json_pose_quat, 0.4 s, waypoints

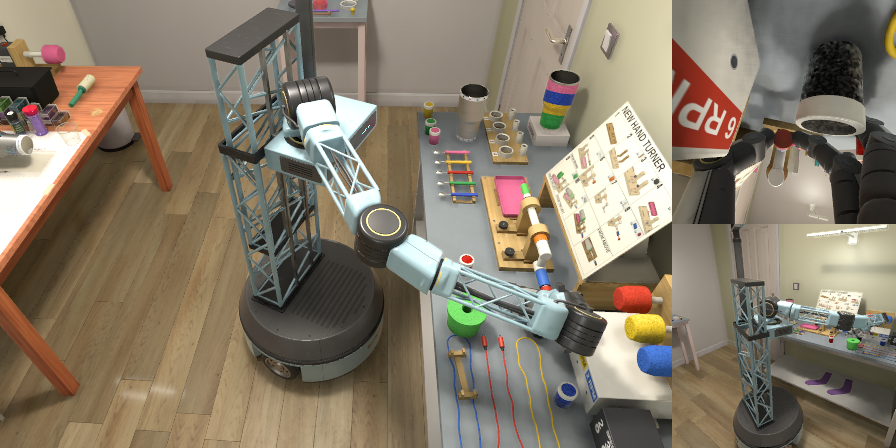R 830 -115 61, -23 76 -61, -90 -41 -17, 20, tips 0 -24 175, 30 94 176, 0 20 177, -30 94 176. Base. Camera 743 -1064 1132, -35 62 -70, 88 47 -3
{"arm": {"position": [0.830, -0.115, 0.061], "rotation": [0.301, -0.773, 0.454, 0.326], "gripper": 0.020, "thumb": [0.000, -0.024, 0.175], "index": [0.030, 0.094, 0.176], "middle": [0.000, 0.020, 0.177], "ring": [-0.030, 0.094, 0.176]}, "base": [0.000, 0.000, 0.000]}

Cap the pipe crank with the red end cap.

{"arm": {"position": [0.825, -0.103, 0.061], "gripper": 0.006, "thumb": [0.000, -0.008, 0.170], "middle": [0.000, -0.002, 0.168]}, "base": [0.000, 0.000, -0.001]}
